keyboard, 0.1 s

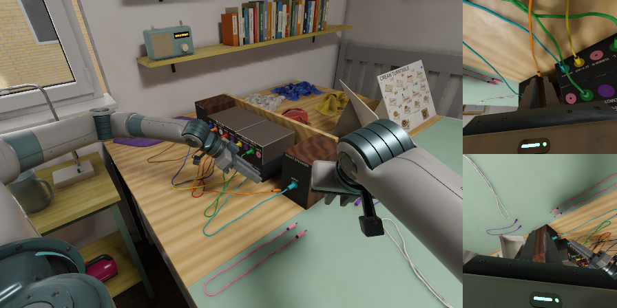R 208 393 417, 14 82 55, -97 0 24, 21. L 52 521 682, 70 71 5, -8 0 100, 20. Base. Camera 595, -3 53 85, 100 7 0

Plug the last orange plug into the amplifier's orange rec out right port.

L> d11 f9 j1
